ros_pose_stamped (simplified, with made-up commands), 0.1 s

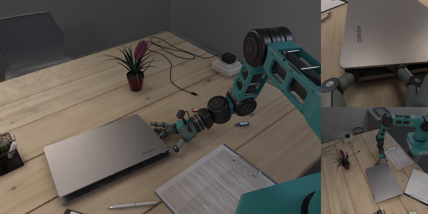R 451 255 26, -9 92 -39, 99 11 5, 27, tips 0 -21 122, 19 86 109, 0 21 123, -19 86 109. Camera -127 442 676, 74 -23 -63, -29 -96 1
pose: {position: {x: 0.4506, y: 0.2549, z: 0.0258}, orientation: {x: -0.546, y: -0.630, z: -0.382, w: 0.399}}
gripper: {position: 0.0270}
thumb: {thumb_x: 0.0000, thumb_y: -0.0212, thumb_z: 0.1219}
index: {index_x: 0.0193, index_y: 0.0855, index_z: 0.1092}
middle: {middle_x: 0.0000, middle_y: 0.0205, middle_z: 0.1229}
ring: {ring_x: -0.0193, ring_y: 0.0855, ring_z: 0.1092}

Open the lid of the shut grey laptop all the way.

pose: {position: {x: 0.4502, y: 0.2567, z: 0.0267}, orientation: {x: -0.544, y: -0.631, z: -0.382, w: 0.400}}
gripper: {position: 0.0260}
thumb: {thumb_x: 0.0000, thumb_y: -0.0213, thumb_z: 0.1218}
index: {index_x: 0.0193, index_y: 0.0867, index_z: 0.1079}
middle: {middle_x: 0.0000, middle_y: 0.0208, middle_z: 0.1230}
ring: {ring_x: -0.0193, ring_y: 0.0867, ring_z: 0.1079}
